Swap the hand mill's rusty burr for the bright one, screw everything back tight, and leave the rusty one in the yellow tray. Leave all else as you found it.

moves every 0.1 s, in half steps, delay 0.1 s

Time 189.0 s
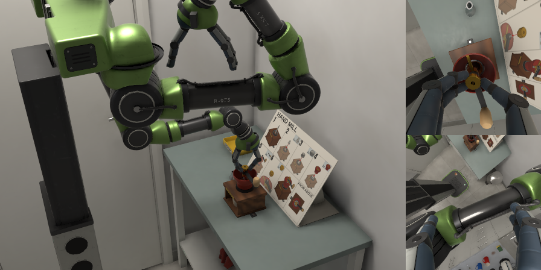C532 R496615521505600503598496482126t500425646i512574647m488574647e549634521 L532780641495600499600505506020t500521645i512483647m488484647e434721616

L497498500502580499500t500503500i500497500m500497500
L497500500503620500500i500497500m500497500
L499500498500638500500i500497500
L499498498499644498500t500501499
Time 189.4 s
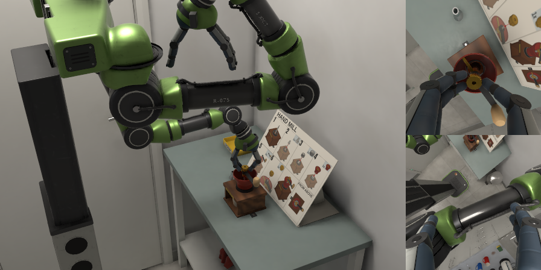C532 R496615521505600503598496482126t500425646i512574647m488574647e549635521 L531780641495600504585506447027t500524645i512479647m488481647e437720618

L499496498499646498500
L499496498499646498500i500498500m500497500
L498496497498646501500t500498501i500504500m500504500
L496498498498646501500i500505500m500505500
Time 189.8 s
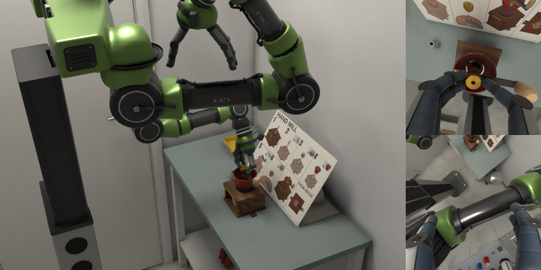C532 R496615521505600503598496482126t500425646i512574647m488574647e549634521 L531780641499600506530506405028t500524645i512479647m488480647e446717622

L496498498498640501500t500497501i500505500
L496498498498600501500t500496500i500505500m500505500
L496496498498548501500t500495500i500501500m500499500
L499498498498478501500t500495500m500499500
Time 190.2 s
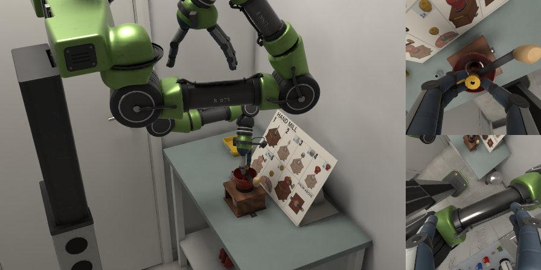C532 R496615521505600503598496482126t500425646i512574647m488574647e549634521 L531780641503600505470506405021t500520646i512481648m488483647e454713625

L500498500500420500500t500494498i500509497m500508497
L500498500500380500500t500487494i500516494m500515494
L500498500500362500500t500486493m500515494
L502496499499356498500t500486494i500513495m500512496
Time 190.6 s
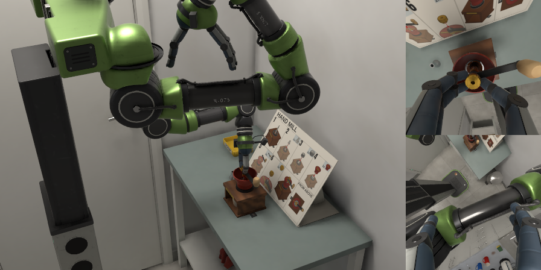C532 R496615521505600503598496482126t500425646i512574647m488574647e549634521 L531780641498600506531506405018t500519645i512483647m488486646e447716623

L503496500499354498500t500485494i500513495m500512496
L501496502499354498500t500483493i500515494m500513495
L501496502499354498500t500481492i500516494m500515494
L500496503500354497500t500480492i500517494m500516494
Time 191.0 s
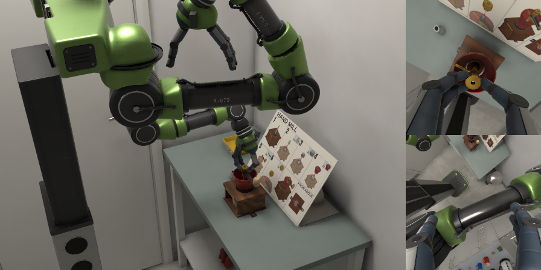C532 R496615521505600503598496482126t500425646i512574647m488574647e549634521 L531780641494600503585507448018t500519645i512483646m488486646e438719619

L500496503502362496500
L500496503501400494500m500515494
L500496503501442494500
Lt500483493i500515494m500513494
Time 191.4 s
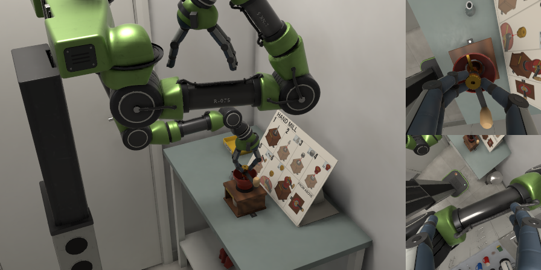C532 R496615520505600503598496482126t500425646i512574647m488574647e549634521 L532780641495600500600505507017t500519645i512483647m488486646e434721616

Lt500481492i500516494m500515494
Li500517493m500515493
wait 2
L498496504500502500500t500490496i500509497m500508497
L497496502500510500500t500501500i500501500m500500501
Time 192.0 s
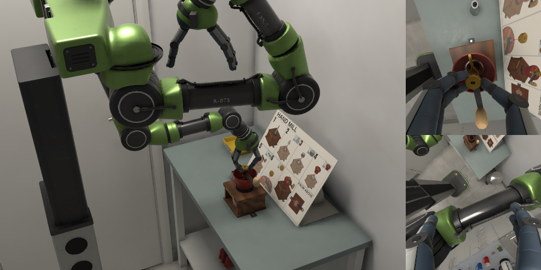C532 R496615521505600503598496482126t500425646i512574647m488574647e549634521 L532780641496600500599504511018t500519645i512483647m488486646e433721615

L497496502501546502500t500501500i500499500m500499500
L497498500501590502500t500502500i500497500m500498500
L497498500501624502500t500503500i500497500m500497500
L499500498500640500500t500503500i500496500m500497500
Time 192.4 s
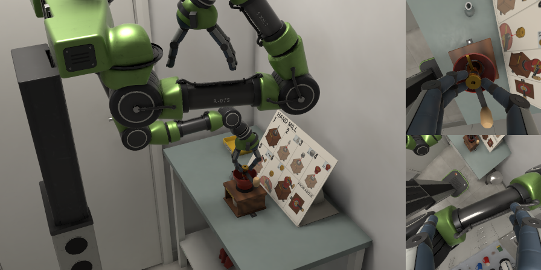C532 R496615521505600503598496482126t500425646i512574647m488574647e549634521 L531780641494600502597506475024t500523645i512480647m488483647e435720617

L499498498499646498500t500503500
L498498497497646500500
L498496497497648500500t500499500i500498500m500495500
L495498496498648501500t500497500i500506499m500505499
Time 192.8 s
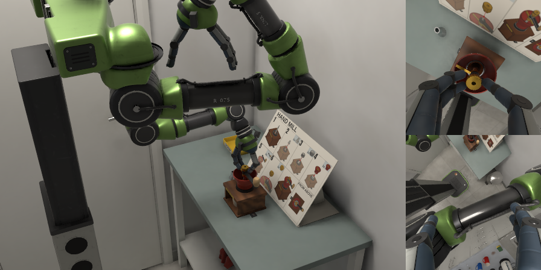C532 R496615521505600503598496482126t500425646i512574647m488574647e549634521 L531780641497600506557506418029t500525645i512478647m488481647e443718621

L496498498498648501500t500496500
L493498497497638502500t500496501m500506500
L496496498497600502500t500496500i500505500m500500501
L496496498498548504500t500498499i500502499m500503499
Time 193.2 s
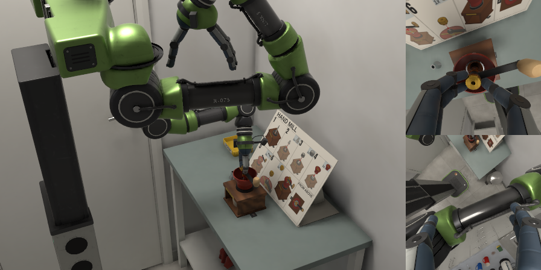C532 R496615521505600503598496482126t500425646i512574647m488574647e549634521 L531780641502600506482506402022t500522646i512482647m488484647e453713625

L498498497500478503500t500490496i500509497m500509496
L499498498501420502500t500487494i500512495m500513494
L499498498500380500500t500485494i500514495m500514494
L499496498499362498500t500488495i500511496m500512495
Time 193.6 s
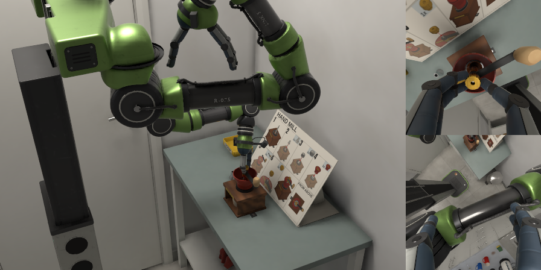C532 R496615521505600503598496482126t500425646i512574647m488574647e549634521 L531780641500600506502506400018t500519644i512484646m488485646e450715624

L499496498499356498500i500511496
L500496500499354498500
L500496500499352498500t500485495i500513496m500514495
L500496500499352496500t500483493i500514494m500515494
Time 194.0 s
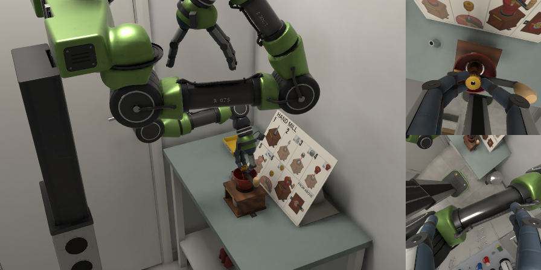C532 R496615521505600503598496482126t500425646i512574647m488574647e549634521 L531780641495600505566507425018t500520644i512484646m488485646e440719620

L498496501500354497500t500482493i500515494m500516494
L500496503502362496500t500486495i500511496m500512496
L500496503502400496500t500495499i500503499m500504499
L498496501502452496500t500501500i500499500m500499500
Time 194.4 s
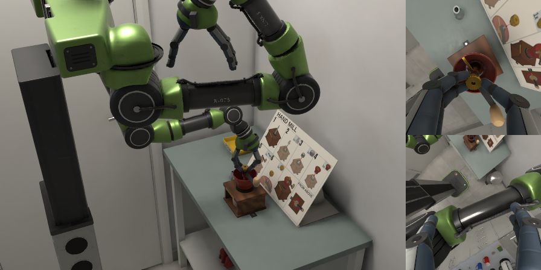C532 R496615521505600503598496482126t500425646i512574647m488574647e549634521 L532780641494600500600506500018t500520644i512484646m488485647e434721616

L497496500500522497500t500502500i500498500m500498500
L497498500502580499500t500503500i500497500m500497500
L499498498500620500500i500497500
L499500498500638500500
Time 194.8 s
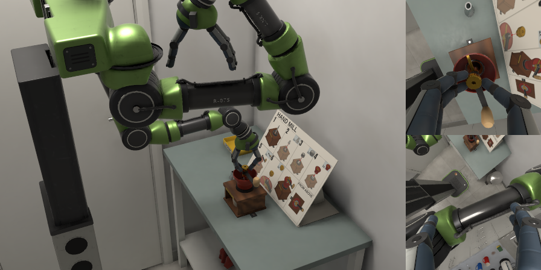C532 R496615521505600503598496482126t500425646i512574647m488574647e549634521 L531780641495600501598506483024t500524645i512481646m488482647e435720617

L499498498499644498500
L499498498499646498500
L498496497499648498500i500497500m500496500
L498498497498648501500t500498501i500504500m500505500
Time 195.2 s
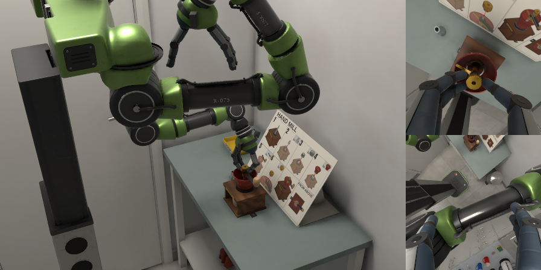C532 R496615521505600503598496482126t500425646i512574647m488574647e549634521 L531780641497600506557506418026t500524645i512480646m488481647e443718621

L496498498498648501500t500497501
L496498498498638501500t500496501
L496496498498600501500t500495500i500502500m500500499
L496496498498548501500t500496499i500503499m500504499
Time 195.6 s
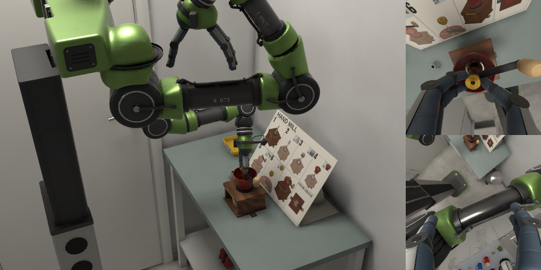C532 R496615521505600503598496482126t500425646i512574647m488574647e549634521 L531780641502600506482506402021t500521646i512481647m488484647e453713624

L499498498500478503500t500489495i500510496m500511496
L500498500501420502500t500482492i500517494m500518494
L500496500500380500500t500481491i500518493m500519492
L500496500499362498500t500483493i500515495m500517494
